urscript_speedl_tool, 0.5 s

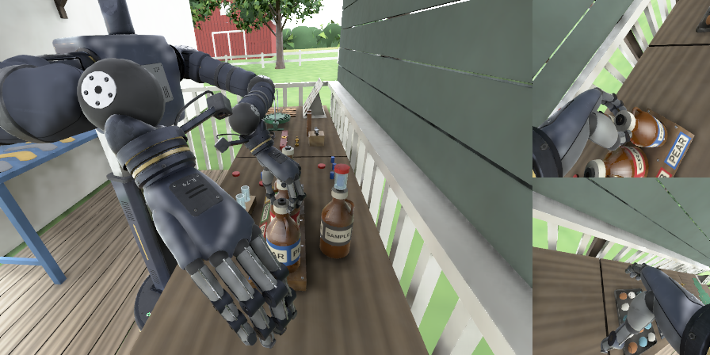R -51 235 192, 0 100 0, 76 0 -65, 96, tips 15 -26 115, 21 120 115, 4 120 116, -13 121 113, -28 116 93. L 17 349 500, 0 100 0, -82 0 57, 34, tips 14 -23 124, 23 -72 125, 5 -72 125, -10 -40 61, -21 -40 55. Base. Camera 583, -3 48 88, 100 6 0

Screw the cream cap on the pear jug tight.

speedl(in_tool([0.000, 0.000, 0.000, 0.00, 0.00, 0.00]), a=5) # right
rq_move(0) # right
set_thumb([0.000, 0.000, 0.000]) # right
set_index([0.000, 0.000, 0.000]) # right
set_middle([0.000, 0.000, 0.000]) # right
set_ring([0.000, 0.000, 0.000]) # right
set_little([0.000, 0.000, 0.000]) # right
speedl(in_tool([-0.002, 0.000, 0.001, 0.00, 0.00, 1.62]), a=5) # left
rq_move(204) # left
set_thumb([0.000, 0.003, 0.002]) # left
set_index([0.001, -0.003, 0.002]) # left
set_middle([0.001, -0.003, 0.002]) # left
set_ring([0.000, -0.002, -0.006]) # left
set_little([-0.001, 0.000, -0.005]) # left
set_base([0.000, 0.000, 0.000])
